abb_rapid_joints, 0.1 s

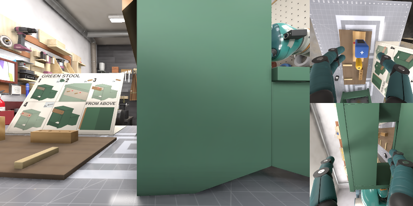R joints 94 31 -31 37 -37 94 -72, 567 2 1229, -36 93 -1, 0 -1 -100, 126, tips 0 -76 145, 12 74 147, -12 74 147. L joints 14 127 -12 39 -58 106 -24, 266 729 1232, 5 8 -100, 93 36 7, 80, tips 0 49 148, 12 -48 149, -12 -48 149. Torso joints 461. Base. Head 25 0. Camera 188 38 1080, 91 42 0, 42 -91 0
T_ROB_R: MoveAbsJ [93.9,30.6,-30.5,37.3,-36.8,93.9,-71.9], vmax, fine, tool0;
T_ROB_R: g_MoveTo 126.1;
T_ROB_R: Set_thumb [0.0,-75.7,145.3];
T_ROB_R: Set_index [11.5,73.6,146.6];
T_ROB_R: Set_middle [-11.5,73.9,146.5];
T_ROB_L: MoveAbsJ [13.9,127.5,-12.2,38.9,-57.9,105.6,-23.8], vmax, fine, tool0;
T_ROB_L: g_MoveTo 80.0;
T_ROB_L: Set_thumb [0.0,48.9,147.8];
T_ROB_L: Set_index [11.5,-48.1,149.0];
T_ROB_L: Set_middle [-11.5,-48.2,149.1];
Set_torso [460.5];
Set_base [0.0,0.0,0.0];
Set_head [25.1,0.0];

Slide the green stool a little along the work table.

T_ROB_R: Set_thumb [0.0,-75.8,146.0];
T_ROB_R: Set_index [11.5,74.0,146.5];
T_ROB_R: Set_middle [-11.5,73.9,147.0];
T_ROB_L: g_MoveTo 126.1;
T_ROB_L: Set_thumb [0.0,73.9,146.1];
T_ROB_L: Set_index [11.5,-71.8,146.8];
T_ROB_L: Set_middle [-11.5,-72.7,146.9];
Set_head [25.0,0.1];
